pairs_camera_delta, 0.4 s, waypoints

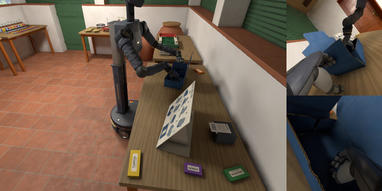R 306 -136 1530, 1 82 58, 99 -9 10, 9, tips 16 37 122, 21 61 124, 4 62 124, -13 65 121, -28 68 109. L 389 -311 1684, -2 100 -8, 1 8 100, 69, tips 15 -5 124, 21 -88 126, 4 -89 125, -12 -89 122, -28 -91 109. Base. Camera 780, 0 -82 -57

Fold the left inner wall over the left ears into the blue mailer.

R: position x=-4 y=+9 z=+4 rotation rx=-0.3 ry=-0.7 rz=+0.8 grip=+18 thumb thumb_x=-1 thumb_y=-13 thumb_z=+3 index index_x=+0 index_y=+7 index_z=+2 middle middle_x=+0 middle_y=+4 middle_z=+2 ring ring_x=+0 ring_y=+0 ring_z=+0 little little_x=+0 little_y=+0 little_z=+0 | L: position x=-16 y=+18 z=-47 rotation rx=-4.7 ry=+0.8 rz=+0.5 grip=+1 thumb thumb_x=+0 thumb_y=+0 thumb_z=+0 index index_x=+0 index_y=-2 index_z=+0 middle middle_x=+0 middle_y=+0 middle_z=+0 ring ring_x=+0 ring_y=+0 ring_z=+0 little little_x=+0 little_y=+0 little_z=+0 | base forward=+0 left=+0 turn_left=+0.0
